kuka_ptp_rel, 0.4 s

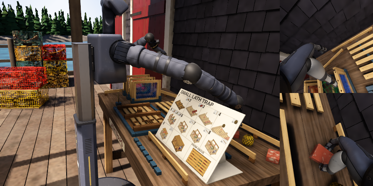R joints 73 48 -110 46 136 -37 -68, 626 -443 21, -2 -14 -99, 76 64 -10, 45, tips 15 16 124, 24 76 125, 6 76 125, -10 40 62, -21 39 56. L joints 64 49 -44 116 54 -98 48, 541 230 332, 0 0 -100, -100 0 0, 96, tips 15 12 123, 23 -106 124, 6 -106 125, -10 -40 67, -22 -39 59. Torso joints 818. Base. Camera -300 -1198 545, 40 87 -27, 91 -41 2

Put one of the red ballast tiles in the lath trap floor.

R: PTP_REL {A1 1.18, A2 0.81, A3 -0.55, A4 1.52, A5 -0.87, A6 -0.02, A7 1.22}
R: GRIP(30.3)
R: SET_ring({ring_x 0.1, ring_y 0.3, ring_z -2.9})
R: SET_little({little_x -0.3, little_y 0.1, little_z -2.1})
L: PTP_REL {A1 -0.03, A2 0.04, A3 0.02, A4 0.06, A5 0.01, A6 0.01, A7 0.02}
